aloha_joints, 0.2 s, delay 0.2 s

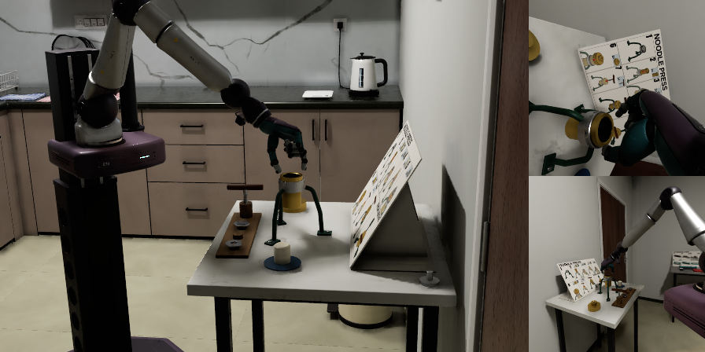R joints -10 35 22 97 -44 4 -14, 600 281 181, 48 -17 -86, 35 94 1, 34, tips 15 13 124, 15 81 126, 6 43 74, -10 40 66, -21 39 59. Torso joints 749. Base. Camera 1874 -752 630, -77 57 -28, 60 80 -3
[-0.170, 0.618, 0.384, 1.695, -0.768, 0.070, -0.247, 0.35, 0.015, 0.013, 0.124, 0.015, 0.081, 0.126, 0.006, 0.043, 0.074, -0.010, 0.040, 0.066, -0.021, 0.039, 0.059, 0.749, 0.000, 0.000, 0.000]

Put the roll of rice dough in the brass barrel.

[0.026, 0.689, 0.522, 1.597, -0.767, 0.147, -0.360, 0.36, 0.015, 0.013, 0.124, 0.015, 0.081, 0.126, 0.006, 0.043, 0.074, -0.010, 0.040, 0.066, -0.021, 0.039, 0.059, 0.749, 0.000, 0.000, 0.000]
